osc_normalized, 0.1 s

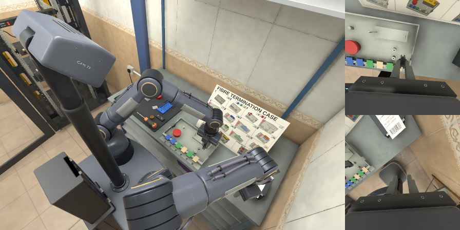R 242 -401 250, 0 0 -100, -50 -86 0, 26. L 405 -176 110, 0 1 -100, 9 -100 -1, 12. Base. Camera -74 -364 902, 48 44 -76, 69 -72 2

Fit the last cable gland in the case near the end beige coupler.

[0.000, 0.000, 0.000, 0.000, 0.000, 0.000, 0.53, -0.010, -0.049, -0.052, 0.003, 0.002, -0.023, 0.89, 0.000, 0.000, 0.000]
